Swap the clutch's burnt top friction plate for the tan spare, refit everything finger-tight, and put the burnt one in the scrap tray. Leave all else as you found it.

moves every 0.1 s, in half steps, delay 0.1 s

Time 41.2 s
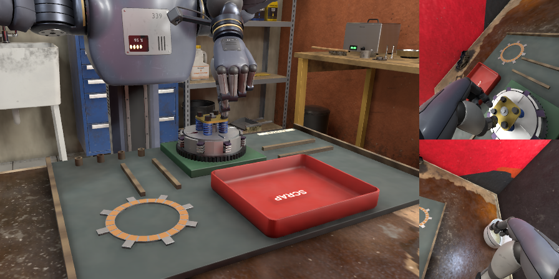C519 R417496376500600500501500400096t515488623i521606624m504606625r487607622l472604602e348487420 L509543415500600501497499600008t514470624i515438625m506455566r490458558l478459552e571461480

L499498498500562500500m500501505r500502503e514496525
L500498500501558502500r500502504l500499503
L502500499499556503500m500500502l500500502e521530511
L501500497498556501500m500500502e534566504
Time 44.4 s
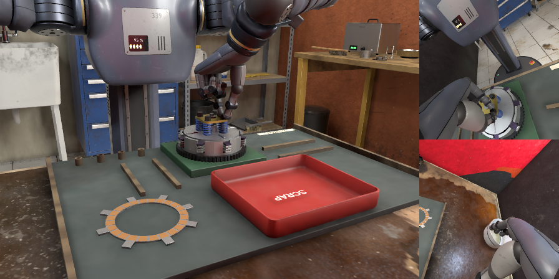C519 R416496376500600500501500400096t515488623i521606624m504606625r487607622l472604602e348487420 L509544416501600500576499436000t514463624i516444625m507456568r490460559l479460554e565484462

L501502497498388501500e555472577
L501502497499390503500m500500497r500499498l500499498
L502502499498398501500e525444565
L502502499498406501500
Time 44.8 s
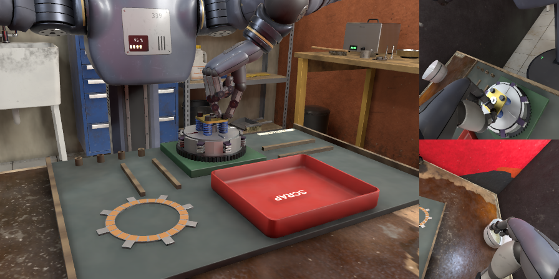C519 R416496376500600500501500400096t515488623i521606624m504606625r487607622l472604602e348487420 L509544415501600501599499513000t515464624i516444625m507456565r490459557l478459552e577478478

L500502500498426501500m500499499r499498499l500499499e484420530
L500502500498450501500
L500502500500464500500
L500502500500466500500e450428498
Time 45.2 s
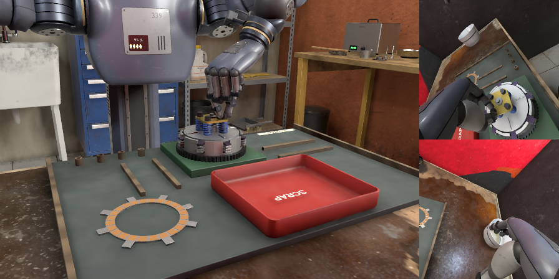C519 R417496376500600500501500400096t515488623i521606624m504606625r487607622l472604602e348487420 L509544415500600500577500564000t515464624i516444626m507456563r490457556l478458551e575462485

L500502500500466500500
L500502500499466498500e426422492
L500502500499466498500e443446492
L500502500502470499500e468472495
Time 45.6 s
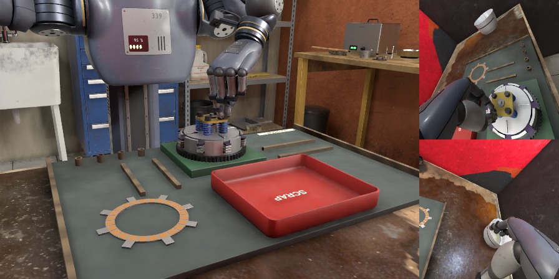C519 R416496376500600500501500400096t515488623i521606624m504606625r487607622l472604602e348487420 L510544415500600500558500581000t515464624i516444625m507455563r490457556l478458551e563446484

L500502500502472499500e488490496
L500502500500472500500
L500502500500472500500
L502502499500470500500e531534497
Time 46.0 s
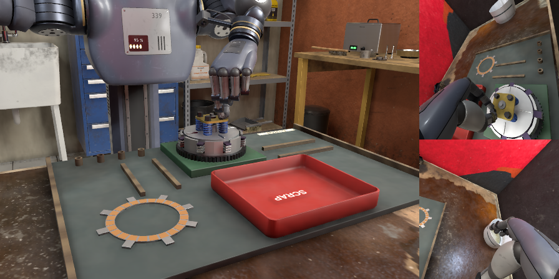C519 R416496376500600500501500400096t515488623i521606624m504606625r487607622l472604602e348487420 L509544415500600500539500592000t515464624i516444625m507455563r490457556l478458551e560444484

L499502498500470500500e528534494
L500500500500470500500
L502500499502446499500
L501502497502414499500e476514454
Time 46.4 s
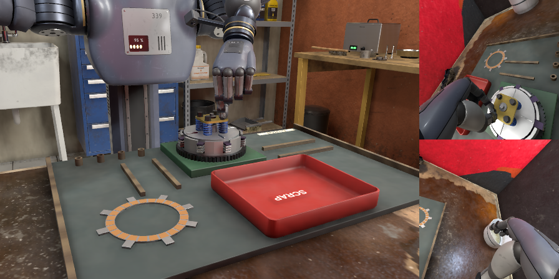C519 R417496376500600500501500400096t515488623i521606624m504606625r487607622l472604602e348487420 L510543415500600500518500598000t515463624i516444626m507455563r490457556l478458551e565449483

L499502498499398498500
L500500500500392500500
L499500498500390500500
L501500497500390500500e453542428
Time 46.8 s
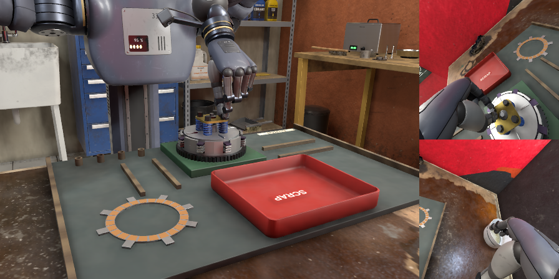C519 R417496376500600500501500400096t515488623i521606624m504606625r487607622l472604602e348487420 L510544415500600500458500591000t516464624i516444626m507455563r490457556l478458551e555451471

L502500499500390500500e468558433
L502502499502390499500
L500502500502390499500
L500500500500392500500t503486496i502511496e456516470
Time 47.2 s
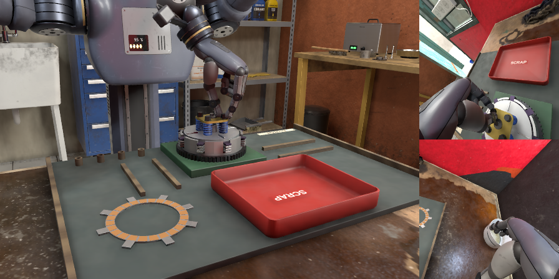C519 R417496376500600500501500400096t515488623i521606624m504606625r487607622l472604602e348487420 L510544415500600500402500520000t515464624i516445625m507455563r490457556l478458551e545459458

L500500500501456502500t501494498i501505498
L501498497501544502500t500501500i500500499
L502496499501594502500t500503500i500499500e531474531
L500496500500608500500t500503500i500498500e553488538
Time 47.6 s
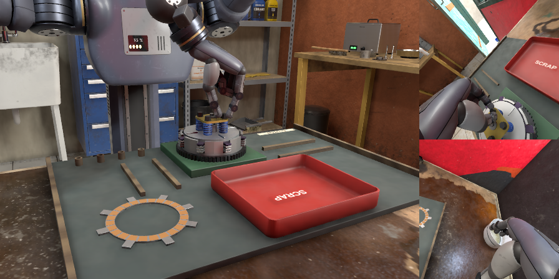C519 R416496376500600500501500400096t515488623i521606624m504606625r487607622l472604602e348487420 L510543415500600500400500493000t515465624i516443625m507455563r490457556l478458551e542460456

L500496500500610500500t500504500i500497500e577508544
L500498500500608500500
L500498500500608500500i499498500
L500498500500608500500t499500500i499498500m500499503r500502504l501502503e583514573
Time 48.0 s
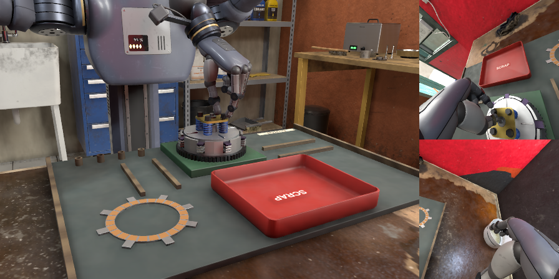C519 R416496376500600500501500400096t515488623i521606624m504606625r487607622l472604602e348487420 L510543415500600500421499561005t515468624i516441625m507455563r490457556l478458551e556459465

L500498500500606500500t500499500m500501504r500501504l500501503
L500500500500602500500m500501508r500502507l501502506e565522569
L500502500501590502500m499500505r500500504l500501503
L502500499499576503500m499500504
